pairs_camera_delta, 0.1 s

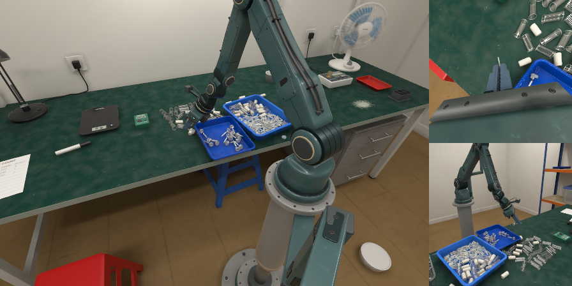R -113 -70 885, -55 51 67, 36 -58 73, 3. Camera 624, 0 -75 -66

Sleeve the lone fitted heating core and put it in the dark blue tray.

position x=+37 y=-22 z=+24 rotation rx=-1.0 ry=+14.7 rz=+8.3 grip=-3
